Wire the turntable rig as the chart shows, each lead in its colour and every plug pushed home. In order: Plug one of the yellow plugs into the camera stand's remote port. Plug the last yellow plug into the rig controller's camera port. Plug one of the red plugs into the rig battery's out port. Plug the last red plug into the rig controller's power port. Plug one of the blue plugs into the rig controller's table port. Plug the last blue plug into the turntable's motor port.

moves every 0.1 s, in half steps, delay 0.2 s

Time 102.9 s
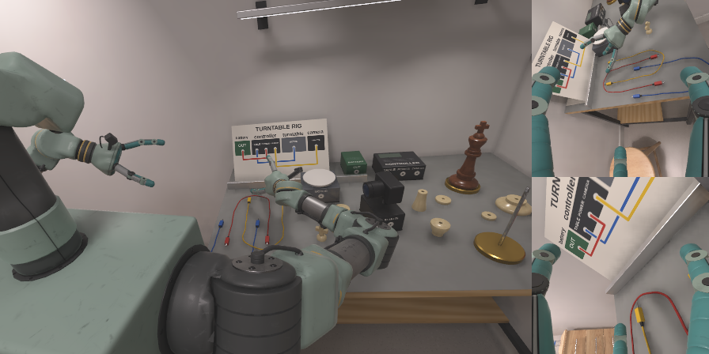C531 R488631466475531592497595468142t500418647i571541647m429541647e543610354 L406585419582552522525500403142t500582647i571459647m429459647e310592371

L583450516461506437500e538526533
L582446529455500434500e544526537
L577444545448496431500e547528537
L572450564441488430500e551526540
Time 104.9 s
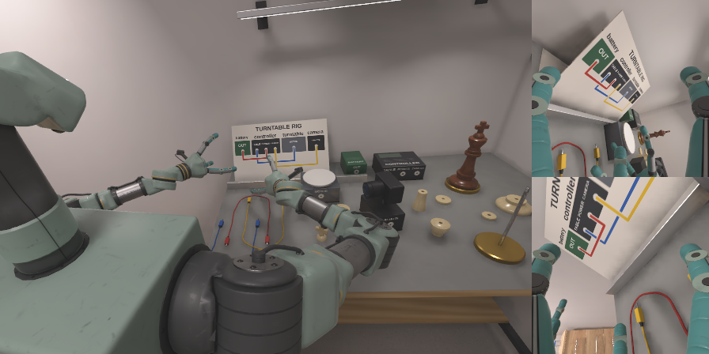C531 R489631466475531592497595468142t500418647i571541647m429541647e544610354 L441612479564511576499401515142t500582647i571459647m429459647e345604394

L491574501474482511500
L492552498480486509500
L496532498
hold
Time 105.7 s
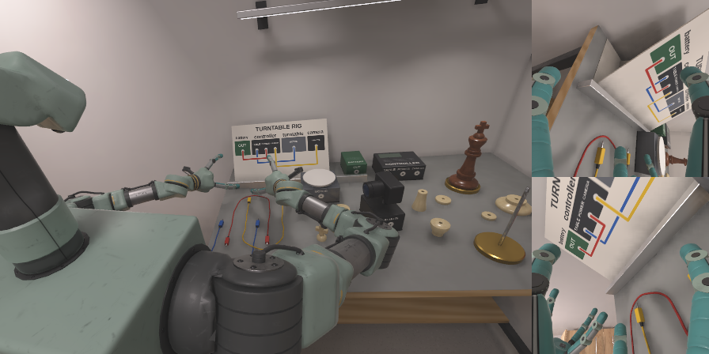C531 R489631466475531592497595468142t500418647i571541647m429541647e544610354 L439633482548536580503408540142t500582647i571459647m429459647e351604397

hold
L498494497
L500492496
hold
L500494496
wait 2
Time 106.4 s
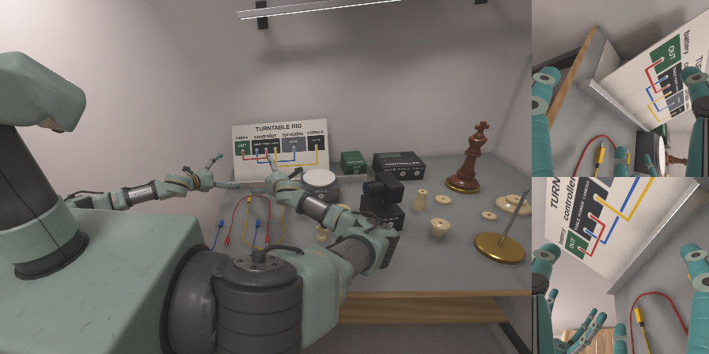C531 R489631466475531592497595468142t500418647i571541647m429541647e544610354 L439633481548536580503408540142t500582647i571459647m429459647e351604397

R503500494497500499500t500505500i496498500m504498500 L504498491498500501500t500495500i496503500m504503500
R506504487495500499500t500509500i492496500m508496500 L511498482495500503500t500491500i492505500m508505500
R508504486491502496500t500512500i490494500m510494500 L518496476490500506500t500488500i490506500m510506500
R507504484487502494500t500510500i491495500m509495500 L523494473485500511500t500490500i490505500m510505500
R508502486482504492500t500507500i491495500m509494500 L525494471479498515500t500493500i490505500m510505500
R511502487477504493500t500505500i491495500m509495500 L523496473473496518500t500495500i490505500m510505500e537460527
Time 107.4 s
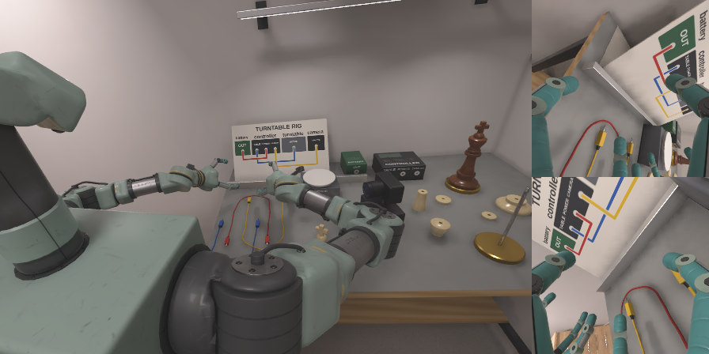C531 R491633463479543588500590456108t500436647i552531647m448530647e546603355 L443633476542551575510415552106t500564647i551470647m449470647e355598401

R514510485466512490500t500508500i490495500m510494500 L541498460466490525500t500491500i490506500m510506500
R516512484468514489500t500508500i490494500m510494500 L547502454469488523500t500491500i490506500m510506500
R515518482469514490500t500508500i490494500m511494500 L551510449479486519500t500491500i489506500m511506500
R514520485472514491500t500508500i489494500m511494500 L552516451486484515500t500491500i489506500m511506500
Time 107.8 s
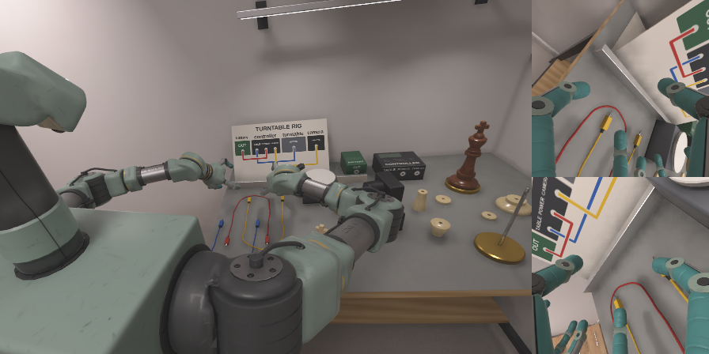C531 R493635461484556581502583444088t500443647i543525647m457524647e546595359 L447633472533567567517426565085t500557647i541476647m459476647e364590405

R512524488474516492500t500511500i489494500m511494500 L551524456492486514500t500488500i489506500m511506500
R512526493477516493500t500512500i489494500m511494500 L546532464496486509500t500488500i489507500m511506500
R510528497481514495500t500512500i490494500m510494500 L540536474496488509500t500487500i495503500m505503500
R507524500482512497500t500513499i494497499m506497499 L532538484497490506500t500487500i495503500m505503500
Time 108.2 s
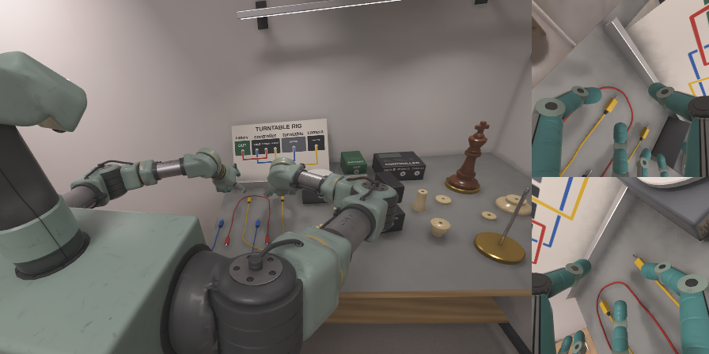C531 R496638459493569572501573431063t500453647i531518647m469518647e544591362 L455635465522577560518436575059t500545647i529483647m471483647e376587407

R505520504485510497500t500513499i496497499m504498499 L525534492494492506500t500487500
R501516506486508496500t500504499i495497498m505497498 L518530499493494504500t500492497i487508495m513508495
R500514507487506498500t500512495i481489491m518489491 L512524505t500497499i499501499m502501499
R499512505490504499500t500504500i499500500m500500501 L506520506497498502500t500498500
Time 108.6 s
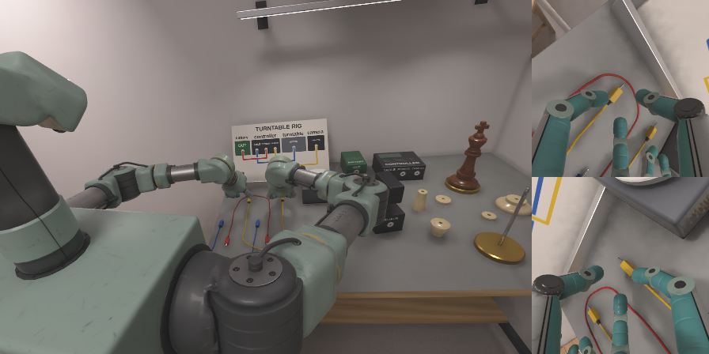C531 R498643459500577564497564423035t500471646i521512647m480512647e540590365 L461642461514579559516439577034t500527647i521488647m479488647e385589407

R498506504493504500500t500502501m496502502 L503512505i505497502
Rt500499503 L501506502
hold
Ri502501501
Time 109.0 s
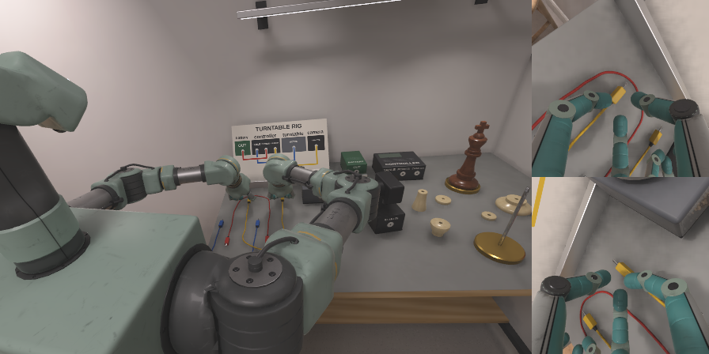C531 R498646460503580559496560420021t500478645i514508645m485508645e537589368 L463646462512581558516441579027t500522646i518490646m482490646e389591406

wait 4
R497498499 L496498498
hold
R496498498
hold
hold
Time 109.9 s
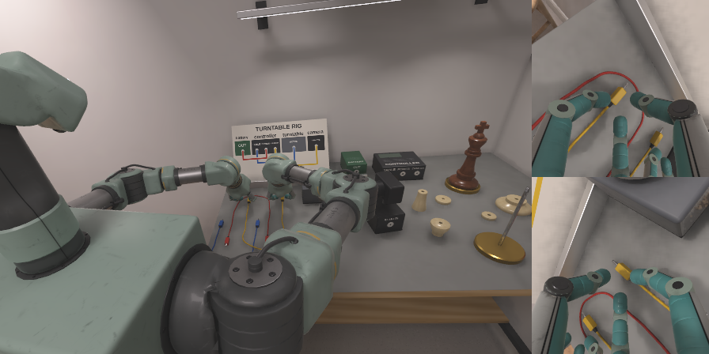C531 R498646460503581559495559419027t500478647i519511647m482511646e537589368 L463646462512581558516441579028t500522647i519489647m481489646e389591406

hold
R500504500 L500504500
R502514503 L503512505
R502522508 L505522509
R502528511 L507528512
R500526512 L507528512
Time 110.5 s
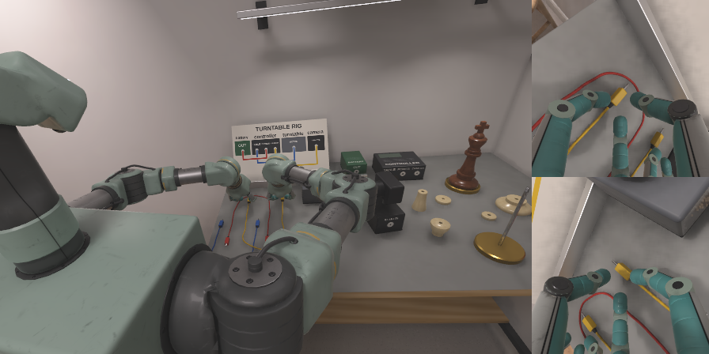C531 R498646460503581559495559419027t500478647i519511647m481511646e536590368 L463647463512581558516441579028t500522647i519489647m481489646e389592406

R500524512 L505524513
R501518509 L503518510
R500512507 L500514507
L500508504
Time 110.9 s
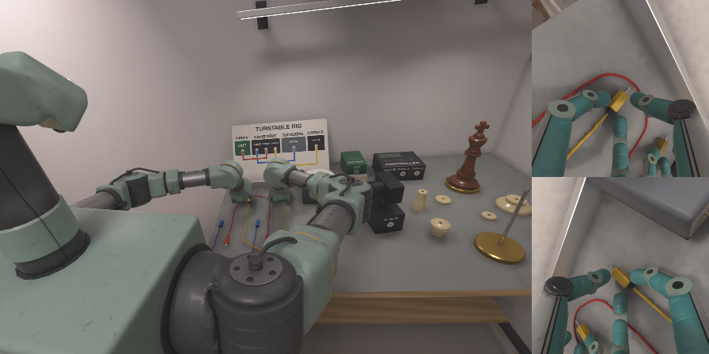C531 R498651463503581559495559419027t500478647i519511647m481511646e534592369 L464651465512581558516441579028t500522647i519489647m481489646e392594405

R498502501
Lm499500501
Rt500505500i497499501m503499501 Lt500496500i497501500m502501501
Rt500512500i490495501m509495501 Lt500488500i490505501m509505501
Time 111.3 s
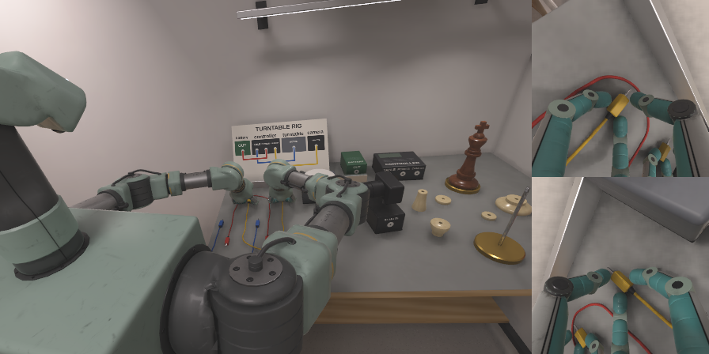C531 R498653463504581559495559419027t500478647i519510646m482510646e533593370 L464653466512581558516441579027t500522647i519490646m482489646e393595405

Rt500506497i493497497m507497497 Lt500496499i497501499m502501499
Rt500514493i482490490m518490490 Lt500491496i488506494m512506494
Rt500520488i473486481m527486481 Lt500484491i479511486m522511486
Rt500520489i472486480m528486480 Lt500478488i473515481m528515481
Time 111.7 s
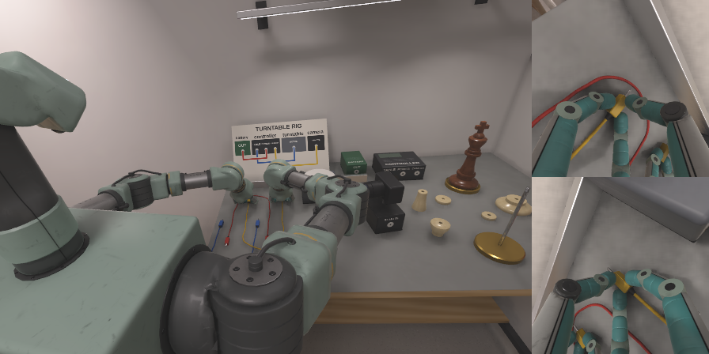C531 R498653464503581559495559419012t500487646i513506647m487507647e533593370 L465653466512581558516441579014t500514647i514493647m486493647e393595405

Rt500516491m527488481 L498494497t500483491i473513482
R498490497t500513492i472489480 L498488497t500486492i473511481m526511482
R498480497t500512493m528489480 L498478497t500488492i472511480
R499458498 L498456497t500488493m527510481
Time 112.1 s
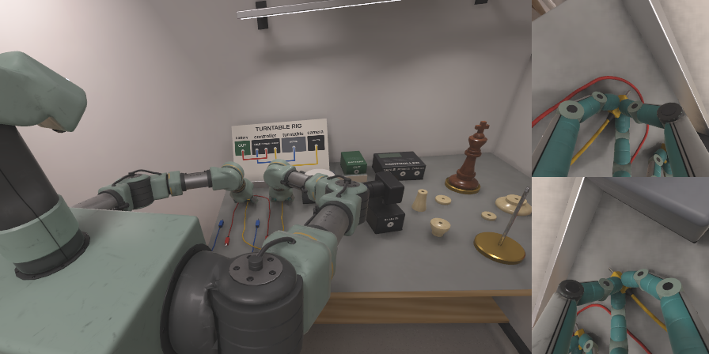C531 R498653464503580559495559420004t500494642i512503645m489503645e533593370 L465653466512581558516441579004t500507642i512497645m489497644e393595405

R499440498 L499440498t500489493i472510480
R499444498t500511494i471489480 L498446497
hold
Ri471490479m529490479 Lt500490494i471510479
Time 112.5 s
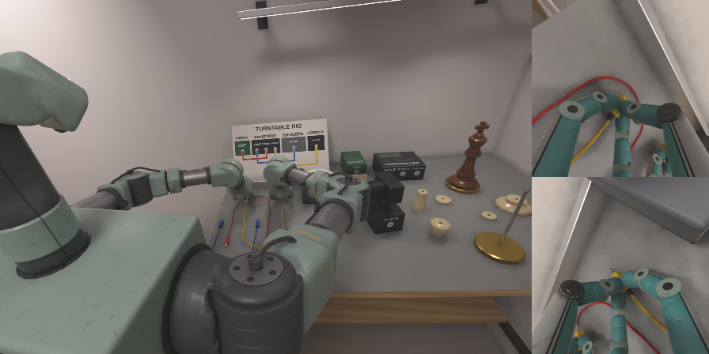C531 R499649464503581559495559419003t500495642i512503645m489503645e534591370 L465649466512581558516441579003t500505642i512497645m489497644e392592406

Lm528509480
hold
R498496497t500510494i470490478
R497492495499500498500 L498492497i470509478
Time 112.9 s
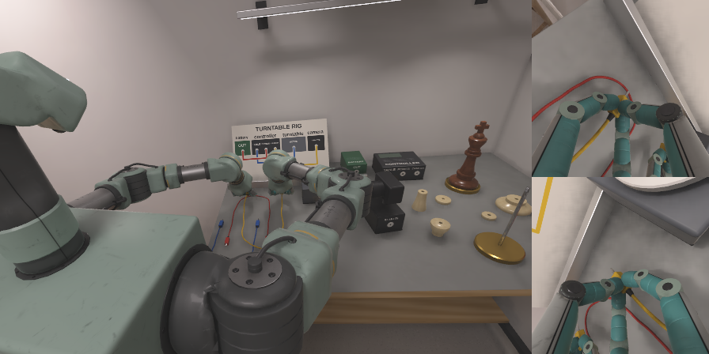C531 R499645464503581559495559419003t500496642i512503645m489504645e534589370 L464645466512581558516441579003t500505642i512497645m489497644e392590406

R497476490497500499500 L494476490498500501500
R496454481496502500500i469491478m530490479 L489458481497500502500t500491495m529509480
R493430465491504501500 L478436462489502502500
R490410443485506502500t500509495m531490478 L467420440481504504500
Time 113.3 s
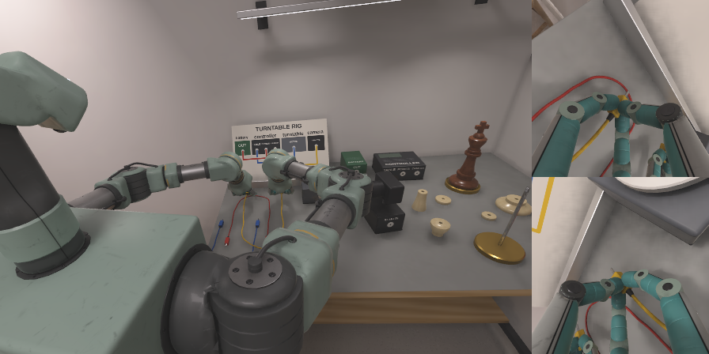C531 R498643463504581558495558419003t500496642i511504645m489504645e534588370 L464644466511581557516442580003t500505642i512497645m489496644e392590406

R488398424480508502500 L455412420474506506500t500492496i469509478m529509479
R486392409478510501500 L447410406470508508500m530509479
R484394398482512501500 L442412397474510506500t500493496
R483394392487512501500t500507495i470491478m531490477 L439416392478512506500i469508478
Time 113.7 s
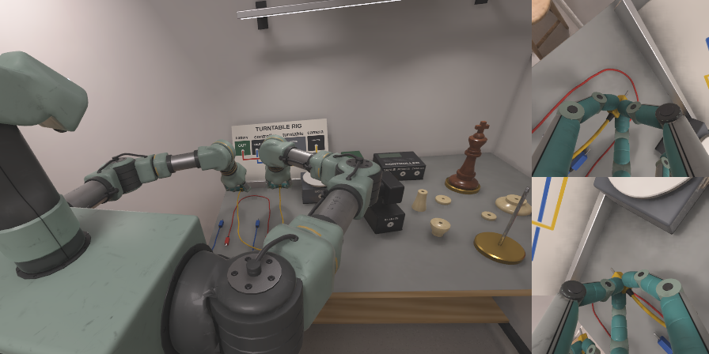C531 R497631455504585552492553415003t500496642i511504645m489504645e538580369 L460633457511586550518449584003t500505642i512496645m489496645e386583408

R483398387493512500500 L437420388486512504500m530509478
R484400385497512499500 L436424387493512504500t500494496
R484406382502512499500t500507496i469491477m532491477 L435426385497512502500m530508478
R484410382503510498500t500506497 L432430384497512502500t500494497
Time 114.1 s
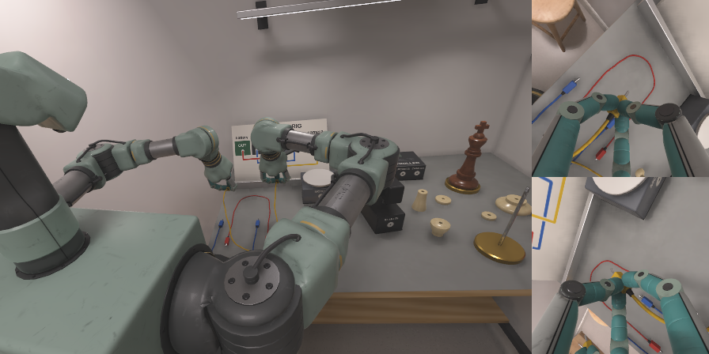C531 R495615439507588547487547413003t500496642i511504645m489504645e543567366 L451621441512591540525459588003t500505642i511496645m489496645e376572409

R484418389503510498500i469492478 L430434384497510502500t500495497
R484428398m531491478 L429438386495510503500i469508478
R486440416 L434444395493506504500m530508479
R488454433500502500500t500505497m532492477 L440450405493504504500t500495498
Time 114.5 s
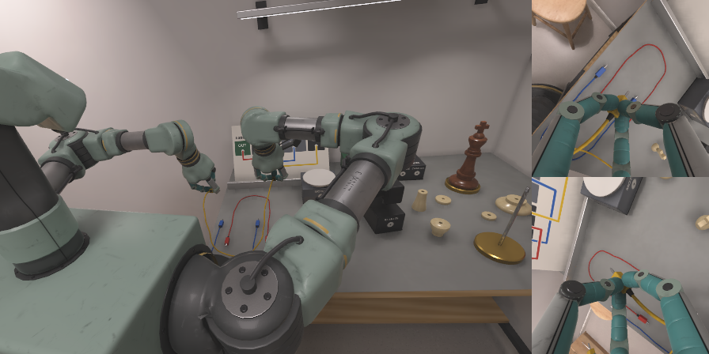C531 R493602422510587548482549415003t500496642i511504645m489504645e548554361 L441610424513591538530459586003t500505642i512496645m489496645e365561408

R493468456 L449458421t500496498
Rt500505498 L459468438m531507478
Rm531492478 L473478458
Rt500504498i468492477 L484488477i469507477
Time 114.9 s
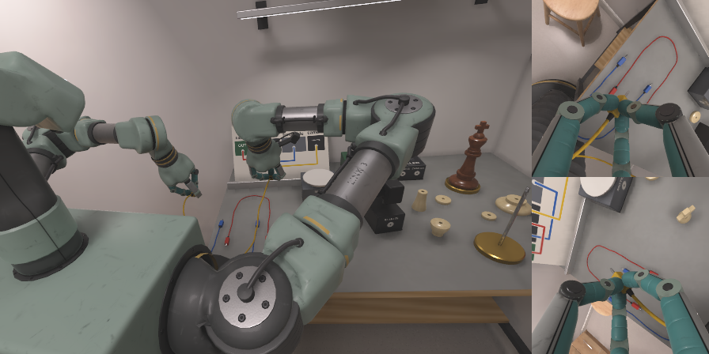C531 R491596413511587549481550415003t500496642i511504645m489504645e549545357 L432603410513592536533462586003t500505642i512496645m489496645e357551404

Rm532492477 Lt500497498m530507479
Ri468493477 Lt500497499
Rt500504498 Li468507477
hold
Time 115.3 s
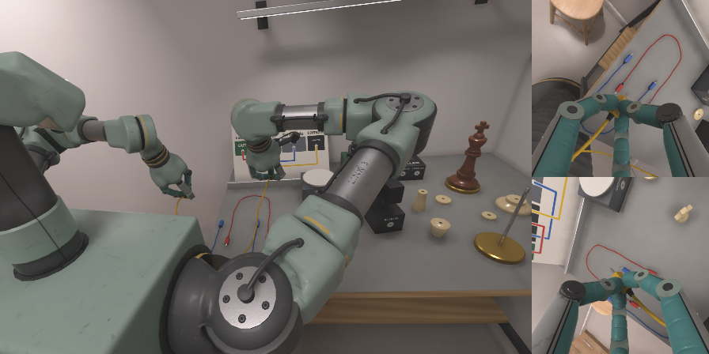C531 R491595412511587548481550415003t500495642i511504645m489505645e549544356 L430601407513593535533463587003t500505642i512496645m489496645e354547403

Rt500503499 Lt500497499
Rm532493477 Lt500498499
L501498497
Lm531506478
Rt500502499
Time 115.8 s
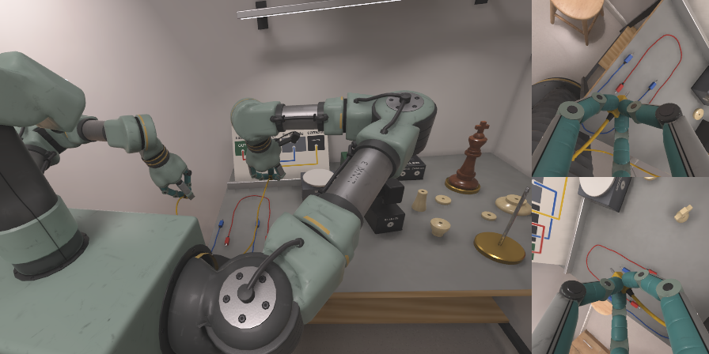C531 R491595412511587548481550415003t500495643i511504645m489505645e549544356 L430601407513593535533463587004t500506643i511496645m489496645e354547403

L501498497
Ri467493476 Lt500499499i467506476
Lt500499500
Rt500501500
Rm533493477 Lt500499500
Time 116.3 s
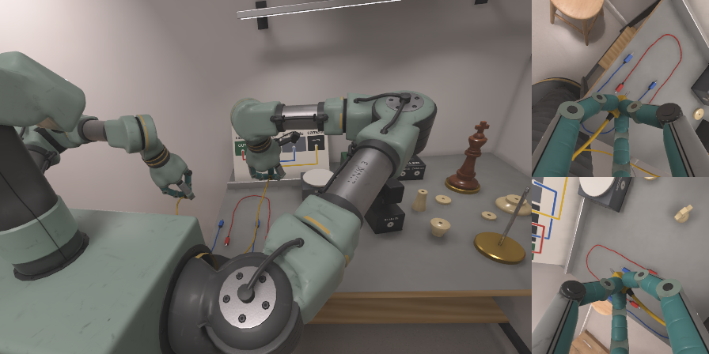C531 R491595412511587548481550415003t500495643i511504645m489505645e549544356 L430601407513593535533463587004t500506642i511496645m489496645e355547403

B500498500
B501494501
B503487502
B505479503
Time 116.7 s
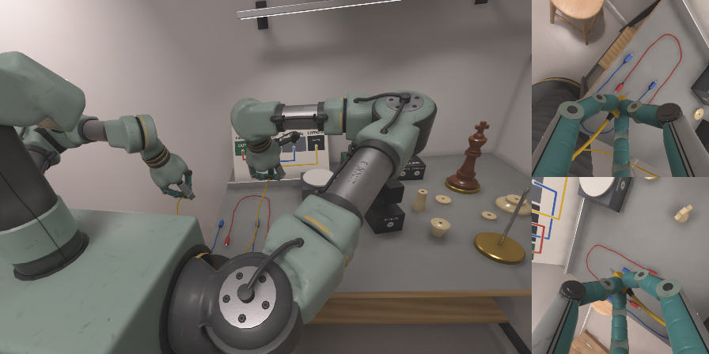C531 R491595412511587548481550415003t500495643i511504645m489505645e549544356 L430601407513593535533463587004t500506643i511496645m489496645e355547403

B506471504
Lt501500500m532506478 B507465505
L505496497 B508458506
Rt500501500 B510452507
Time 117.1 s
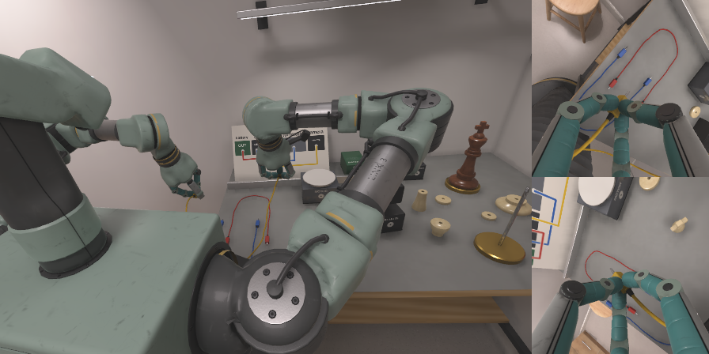C531 R499595413511587548482550415003t500495643i511504645m489505645e557544357 L438601407512593535532463587004t500506643i511496645m489496645e362547402

B511447508
B512443508
B513438509
Lt501500501 B514433510
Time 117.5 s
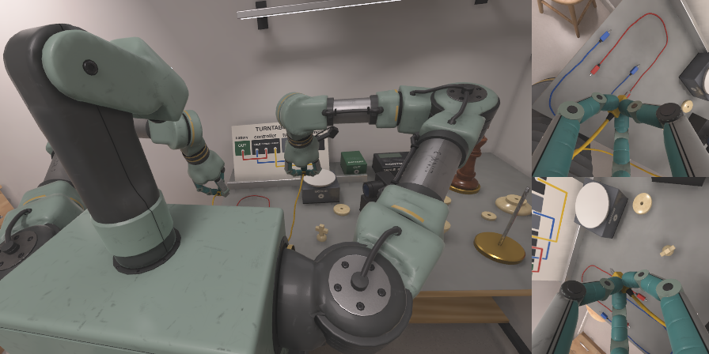C531 R518595413510587549484550415003t500495643i511504645m489505645e575544359 L457601406512593535530463588004t500506643i511496645m489496645e379547400

B514430510
B515428510
Rm533493476 B515427510
B515426511
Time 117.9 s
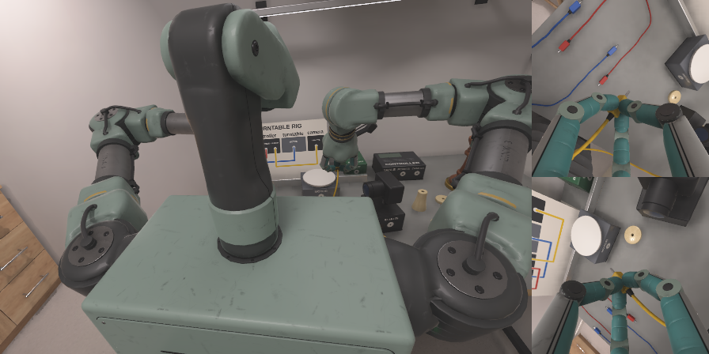C531 R543595416508587549486550414003t500495643i511504645m489505645e600544363 L482601407511593536528463589004t500506643i511496645m489496645e404547398

Lt501500500 B515426511
Lt501500500m532506477 B516426511
Lt501500500 B515428510
B515430510
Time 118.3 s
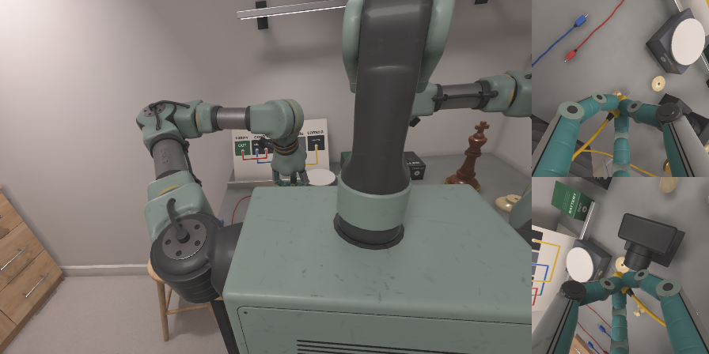C531 R570595418506587549489550414003t500495643i511504645m489505645e629544367 L510601408509593536525463589004t500506643i511496645m489496645e432547397

B514433510
Rt500500501 B513436509
B512441508
B511446508
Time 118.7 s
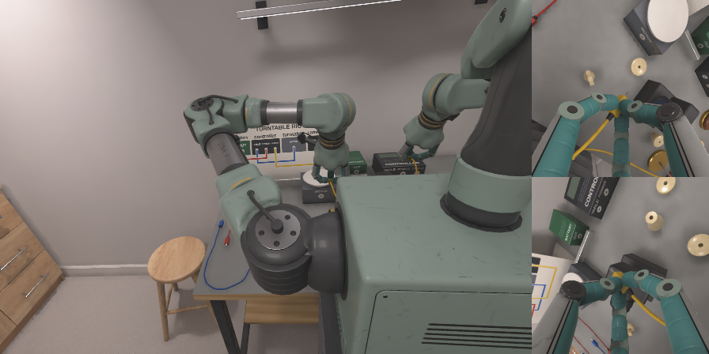C531 R596595422505587549491550414003t500495643i511504645m489505645e657544373 L536601410508593536522463590004t500506643i511496645m489496645e458547397

B510451507
B509457506
B508463505
B506470505
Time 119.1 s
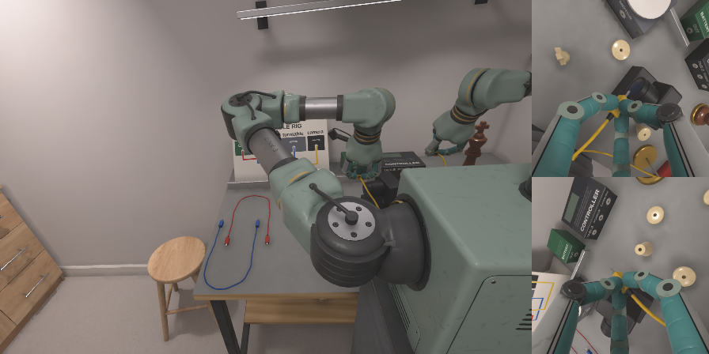C531 R614595425504587549493550413003t500495643i511504645m489505645e678544378 L554601411507593536521463591004t500506643i511496645m489496645e479547397

B504477504
B503485502
B502492501
hold
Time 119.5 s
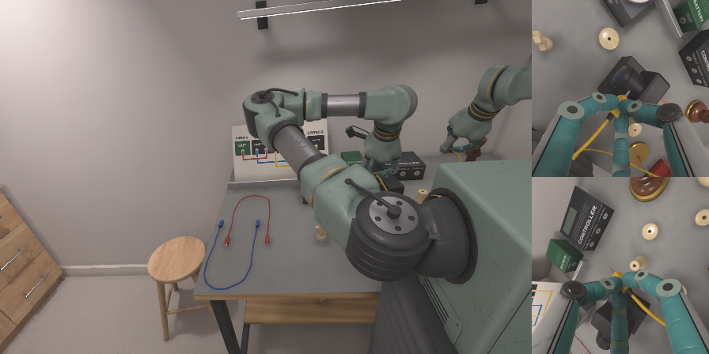C531 R626595427503587549494550413003t500495643i511504645m489505645e690544381 L566601413507593536519463591004t500506643i511496645m489496645e491547397

hold
hold
hold
hold
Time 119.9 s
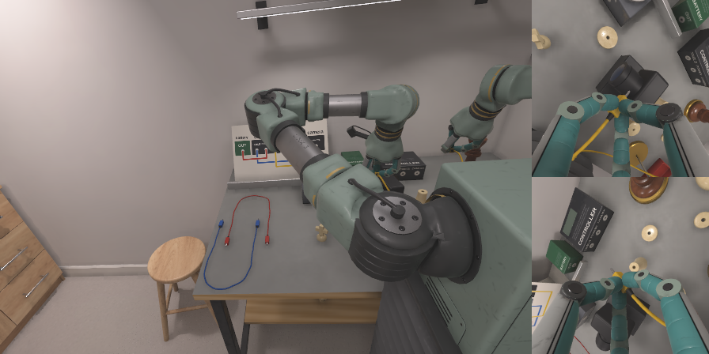C531 R626595428503587549494550413003t500495643i511504645m489505645e692544381 L567601413507593537519463591004t500506643i511496645m489496645e493547397

hold
hold
hold
hold
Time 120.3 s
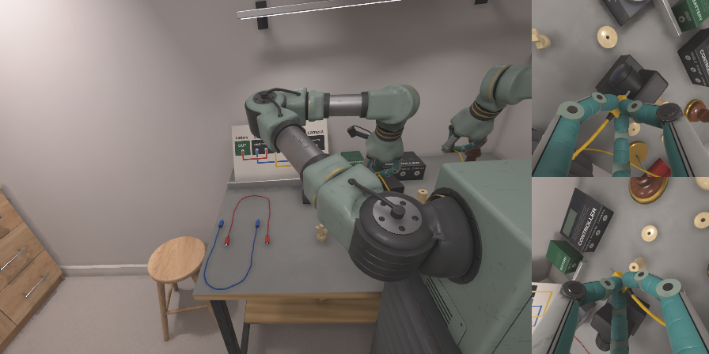C531 R627595428503587549494550413003t500495643i511504645m489505645e692544381 L567601413507593537519463591004t500506643i511496645m489496645e493547398

hold
L517498485
L538498473503500501500
L565506453510498501500
L585516434515496503500
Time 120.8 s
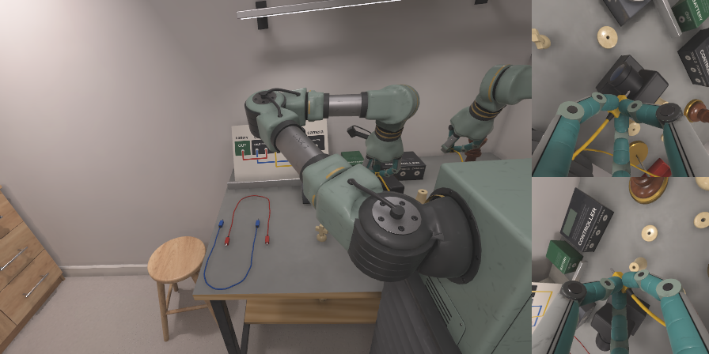C531 R626595428503587549494550413003t500495643i511504645m489505645e692544381 L567601413507593537519463591004t500506643i511496645m489496645e493547398

L597532420518494503500
L599548412517492506500
Rt500499500 L589570414514490508500e699480516
L572590421511488510500e695508509
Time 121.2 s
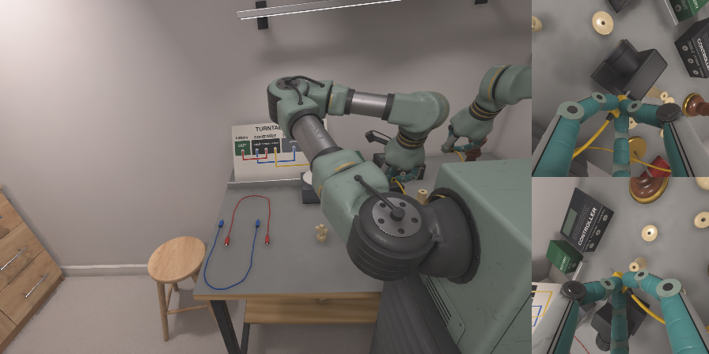C531 R626595428503587549494550413003t500495643i511504645m489505645e692544381 L578603405505590542518457589004t500506643i511496645m489496645e509540402

L543612438510488513500e669542508
L514628457511488515500e644566504
L488634479518488515500e620582504
L470632497522490515500e603588498
